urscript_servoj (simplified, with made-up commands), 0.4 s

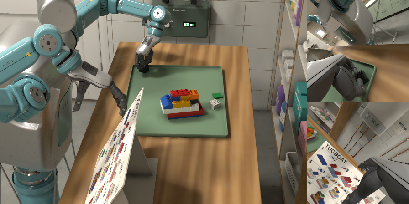R joints 52 124 5 114 123 -81 22, 369 -392 320, 0 0 -100, 100 0 0, 96, tips 15 -12 123, 21 106 124, 4 106 125. L joints 109 80 -97 104 127 -90 -95, 394 363 20, 0 1 -100, 47 88 1, 7, tips 18 -31 106, 18 -62 108, 6 -44 69. Torso joints 171. Base. Camera 619 -1457 1036, -9 84 -54, 100 10 -1
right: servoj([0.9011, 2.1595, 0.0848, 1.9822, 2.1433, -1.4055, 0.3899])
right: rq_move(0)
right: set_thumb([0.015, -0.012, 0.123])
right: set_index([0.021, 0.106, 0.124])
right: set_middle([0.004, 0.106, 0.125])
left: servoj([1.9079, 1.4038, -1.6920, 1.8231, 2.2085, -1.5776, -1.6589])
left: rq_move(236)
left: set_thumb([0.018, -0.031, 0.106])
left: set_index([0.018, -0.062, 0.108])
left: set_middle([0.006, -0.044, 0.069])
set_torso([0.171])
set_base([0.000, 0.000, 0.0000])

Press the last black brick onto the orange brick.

left: servoj([1.9214, 1.3920, -1.6765, 1.8217, 2.2195, -1.5882, -1.6275])
left: rq_move(255)
left: set_thumb([0.018, -0.036, 0.104])
left: set_index([0.019, -0.055, 0.105])
left: set_middle([0.006, -0.044, 0.065])
